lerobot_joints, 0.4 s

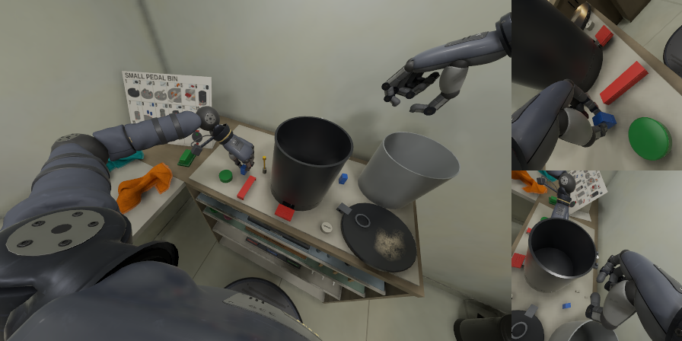R joints 122 41 -101 89 127 -67 -21, 536 -113 352, 0 0 -100, 38 92 0, 9, tips 17 30 106, 18 64 108, 7 44 74, -10 40 66, -21 39 59. L joints 58 64 -66 102 105 -61 -69, 487 247 47, 17 -1 -98, 5 100 0, 4, tips 15 -33 124, 16 -59 125, 6 -44 72, -10 -40 64, -21 -39 58. Torso joints 680. Base. Camera 120 31 546, 58 26 -77, 41 -91 0
{"right_j1.pos": 122.4, "right_j2.pos": 40.9, "right_j3.pos": -100.6, "right_j4.pos": 88.6, "right_j5.pos": 126.7, "right_j6.pos": -66.7, "right_j7.pos": -20.9, "right_grip.pos": 9, "right_thumb_x.pos": 17.0, "right_thumb_y.pos": 29.7, "right_thumb_z.pos": 106.1, "right_index_x.pos": 17.6, "right_index_y.pos": 63.8, "right_index_z.pos": 107.8, "right_middle_x.pos": 6.6, "right_middle_y.pos": 43.6, "right_middle_z.pos": 73.9, "right_ring_x.pos": -9.5, "right_ring_y.pos": 39.8, "right_ring_z.pos": 65.6, "right_little_x.pos": -21.5, "right_little_y.pos": 38.9, "right_little_z.pos": 59.3, "left_j1.pos": 57.9, "left_j2.pos": 64.4, "left_j3.pos": -66.4, "left_j4.pos": 102.2, "left_j5.pos": 105.1, "left_j6.pos": -61.3, "left_j7.pos": -69.1, "left_grip.pos": 4, "left_thumb_x.pos": 15.3, "left_thumb_y.pos": -32.7, "left_thumb_z.pos": 123.8, "left_index_x.pos": 16.1, "left_index_y.pos": -59.1, "left_index_z.pos": 125.0, "left_middle_x.pos": 6.3, "left_middle_y.pos": -43.5, "left_middle_z.pos": 72.0, "left_ring_x.pos": -9.7, "left_ring_y.pos": -40.3, "left_ring_z.pos": 63.9, "left_little_x.pos": -21.2, "left_little_y.pos": -38.8, "left_little_z.pos": 58.1, "t1.pos": 680.2, "forward.pos": 0.0, "left.pos": 0.0, "turn_left.pos": 0.0}

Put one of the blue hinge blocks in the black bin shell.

{"right_j1.pos": 122.4, "right_j2.pos": 40.9, "right_j3.pos": -100.6, "right_j4.pos": 88.6, "right_j5.pos": 126.7, "right_j6.pos": -66.7, "right_j7.pos": -20.9, "right_grip.pos": 9, "right_thumb_x.pos": 17.1, "right_thumb_y.pos": 29.8, "right_thumb_z.pos": 106.0, "right_index_x.pos": 17.5, "right_index_y.pos": 63.7, "right_index_z.pos": 107.7, "right_middle_x.pos": 6.6, "right_middle_y.pos": 43.5, "right_middle_z.pos": 73.2, "right_ring_x.pos": -9.6, "right_ring_y.pos": 39.8, "right_ring_z.pos": 65.6, "right_little_x.pos": -21.3, "right_little_y.pos": 38.9, "right_little_z.pos": 59.4, "left_j1.pos": 58.3, "left_j2.pos": 64.5, "left_j3.pos": -66.1, "left_j4.pos": 102.4, "left_j5.pos": 105.3, "left_j6.pos": -61.8, "left_j7.pos": -68.7, "left_grip.pos": 0, "left_thumb_x.pos": 17.2, "left_thumb_y.pos": -50.2, "left_thumb_z.pos": 117.6, "left_index_x.pos": 18.7, "left_index_y.pos": -43.9, "left_index_z.pos": 119.2, "left_middle_x.pos": 6.3, "left_middle_y.pos": -43.5, "left_middle_z.pos": 67.5, "left_ring_x.pos": -9.7, "left_ring_y.pos": -40.2, "left_ring_z.pos": 59.4, "left_little_x.pos": -20.7, "left_little_y.pos": -39.3, "left_little_z.pos": 54.3, "t1.pos": 680.3, "forward.pos": -0.1, "left.pos": 0.0, "turn_left.pos": 0.0}
